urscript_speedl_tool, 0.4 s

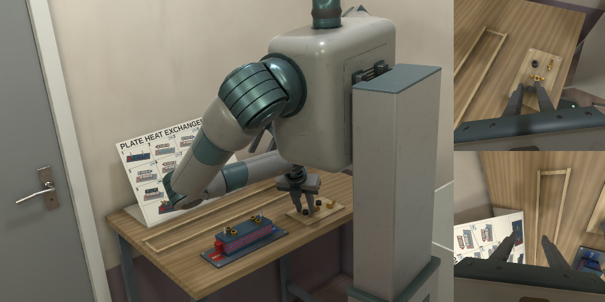R 41 704 1680, -43 89 17, 42 37 -83, 68. L 179 836 1524, 19 88 43, 91 0 -40, 32. Base. Camera 864, -4 37 93, 100 9 0

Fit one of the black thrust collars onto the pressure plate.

speedl(in_tool([0.000, 0.000, 0.000, 0.00, 0.00, 0.00]), a=5) # right
rq_move(120) # right
speedl(in_tool([0.006, 0.000, -0.012, 0.00, 0.00, 0.00]), a=5) # left
rq_move(238) # left
set_base([0.000, 0.000, 0.000])
